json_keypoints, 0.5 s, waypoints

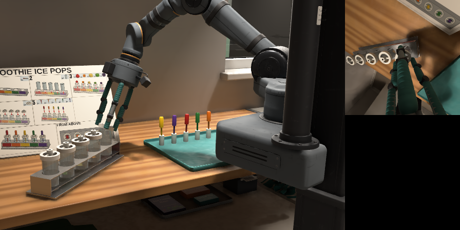R 597 179 114, 0 41 -91, 84 -50 -22, 47. Base. Camera -497 865 445, 73 -64 -23, -65 -76 2
{"arm": {"points": [596.6, 130.7, 223.9, 568.7, 196.4, 121.7, 625.1, 162.5, 106.8]}, "base": [0.0, 0.0, 0.000]}

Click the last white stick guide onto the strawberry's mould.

{"arm": {"points": [598.3, 165.4, 227.7, 573.6, 201.3, 112.4, 619.9, 171.1, 106.5]}, "base": [0.1, 0.3, 0.000]}
